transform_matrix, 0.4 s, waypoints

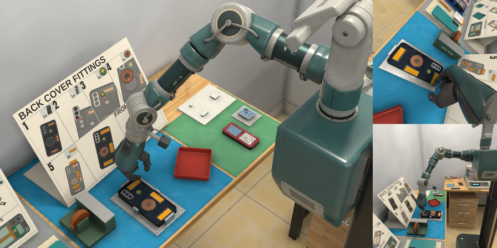R 519 118 48, -2 -38 -92, 13 92 -38, 8, tips 15 30 124, 16 62 125, 6 44 74, -10 40 65, -21 39 59. Base. Camera -302 811 1294, 48 -52 -70, -74 -67 -1
matrix: -0.991 0.132 -0.017 0.519 0.128 0.916 -0.381 0.118 -0.035 -0.380 -0.924 0.048; gripper: 0.008; thumb: 0.015 0.030 0.124; index: 0.016 0.062 0.125; middle: 0.006 0.044 0.074; ring: -0.010 0.040 0.065; little: -0.021 0.039 0.059
base: 0.000 0.000 0.000

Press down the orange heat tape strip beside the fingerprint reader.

matrix: -0.991 0.132 -0.017 0.518 0.128 0.915 -0.382 0.119 -0.034 -0.380 -0.924 0.040; gripper: 0.011; thumb: 0.015 0.028 0.124; index: 0.015 0.065 0.125; middle: 0.006 0.044 0.075; ring: -0.010 0.040 0.066
